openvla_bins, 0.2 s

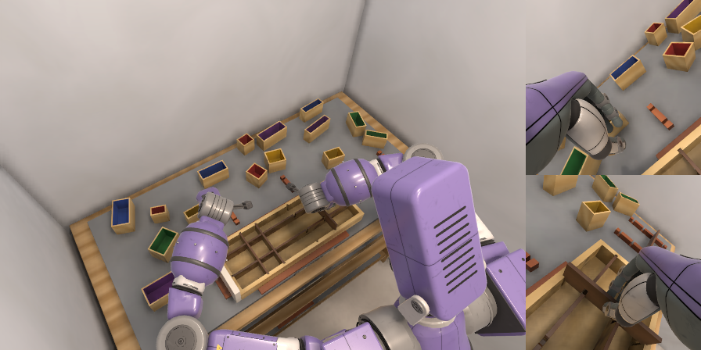R 190 109 1170, -6 57 82, 71 -55 44, 1, tips 17 41 123, 21 58 123, 4 55 120, -10 40 67. L -138 113 1049, 1 59 81, 39 74 -54, 14, tips 14 -28 124, 21 -56 125, 4 -57 126, -10 -40 66. Base. Camera 1104, 0 -58 -81

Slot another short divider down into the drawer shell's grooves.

128 131 131 128 128 128 0 128 128 128 128 128 128 128 128 128 128 128 128 128 128 128 128 128 128 38 128 128 128 128 128 128 128 128 128 128 128 128 128 128 128
